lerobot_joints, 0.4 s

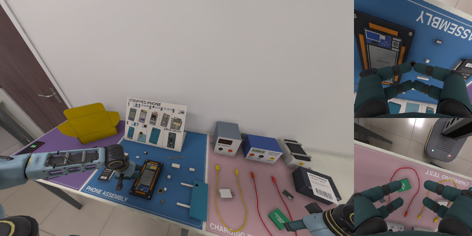R joints 70 99 -87 139 -101 76 112, 299 -338 131, 0 0 -100, -32 95 0, 35, tips 19 -26 110, 19 26 110, -19 26 111, -19 -26 110. L joints 61 82 -92 126 58 -65 -20, 370 323 49, 17 5 -98, -30 95 0, 2, tips 19 8 109, 19 -10 109, -19 -7 108, -19 7 108. Torso joints 781. Base. Camera 135 22 646, 77 20 -61, 25 -97 0
{"right_j1.pos": 69.9, "right_j2.pos": 99.1, "right_j3.pos": -86.7, "right_j4.pos": 138.7, "right_j5.pos": -100.6, "right_j6.pos": 76.5, "right_j7.pos": 112.3, "right_grip.pos": 32, "right_thumb_x.pos": 18.6, "right_thumb_y.pos": -25.8, "right_thumb_z.pos": 110.1, "right_index_x.pos": 18.6, "right_index_y.pos": 25.8, "right_index_z.pos": 110.3, "right_middle_x.pos": -18.6, "right_middle_y.pos": 25.9, "right_middle_z.pos": 110.6, "right_ring_x.pos": -18.6, "right_ring_y.pos": -25.8, "right_ring_z.pos": 110.3, "left_j1.pos": 61.2, "left_j2.pos": 82.1, "left_j3.pos": -91.5, "left_j4.pos": 126.4, "left_j5.pos": 57.7, "left_j6.pos": -64.8, "left_j7.pos": -19.9, "left_grip.pos": 2, "left_thumb_x.pos": 18.6, "left_thumb_y.pos": 8.2, "left_thumb_z.pos": 109.2, "left_index_x.pos": 18.6, "left_index_y.pos": -9.6, "left_index_z.pos": 109.1, "left_middle_x.pos": -18.6, "left_middle_y.pos": -6.7, "left_middle_z.pos": 108.0, "left_ring_x.pos": -18.6, "left_ring_y.pos": 6.5, "left_ring_z.pos": 107.9, "t1.pos": 781.4, "forward.pos": 0.0, "left.pos": 0.0, "turn_left.pos": 0.0}

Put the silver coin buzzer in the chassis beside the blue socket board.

{"right_j1.pos": 69.8, "right_j2.pos": 99.1, "right_j3.pos": -86.7, "right_j4.pos": 138.8, "right_j5.pos": -100.6, "right_j6.pos": 76.4, "right_j7.pos": 112.3, "right_grip.pos": 32, "right_thumb_x.pos": 18.6, "right_thumb_y.pos": -26.1, "right_thumb_z.pos": 110.1, "right_index_x.pos": 18.6, "right_index_y.pos": 25.1, "right_index_z.pos": 110.8, "right_middle_x.pos": -18.6, "right_middle_y.pos": 25.7, "right_middle_z.pos": 110.5, "right_ring_x.pos": -18.6, "right_ring_y.pos": -25.1, "right_ring_z.pos": 110.8, "left_j1.pos": 62.3, "left_j2.pos": 75.8, "left_j3.pos": -98.1, "left_j4.pos": 127.4, "left_j5.pos": 52.0, "left_j6.pos": -62.4, "left_j7.pos": -27.1, "left_grip.pos": 0, "left_thumb_x.pos": 18.6, "left_thumb_y.pos": 6.1, "left_thumb_z.pos": 108.0, "left_index_x.pos": 18.6, "left_index_y.pos": -5.5, "left_index_z.pos": 106.2, "left_middle_x.pos": -18.6, "left_middle_y.pos": -5.6, "left_middle_z.pos": 107.0, "left_ring_x.pos": -18.6, "left_ring_y.pos": 5.4, "left_ring_z.pos": 106.9, "t1.pos": 781.6, "forward.pos": -0.2, "left.pos": 0.0, "turn_left.pos": 0.0}
